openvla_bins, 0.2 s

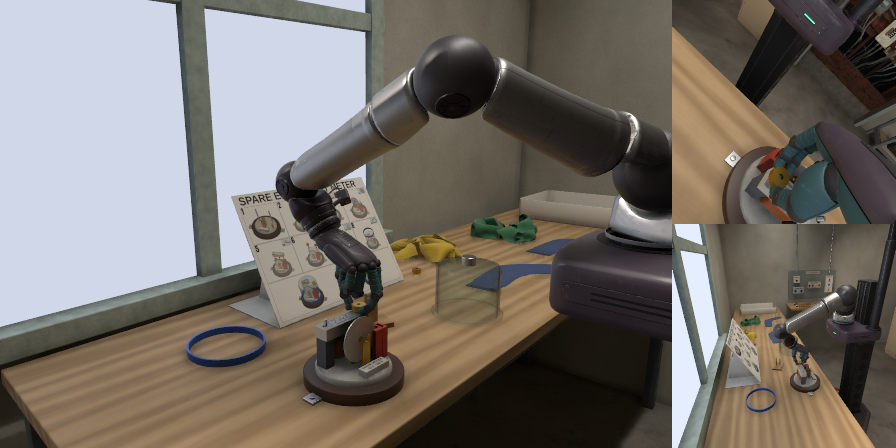R 39 139 874, 2 98 22, 82 11 -57, 15, tips 14 31 124, 22 62 125, 6 60 124, -10 43 56, -22 42 51. Base. Camera 439, -2 -98 -21

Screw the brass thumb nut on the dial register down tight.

128 128 128 128 128 128 6 123 112 133 129 138 131 129 134 130 128 128 128 128 128 128 128 128 128
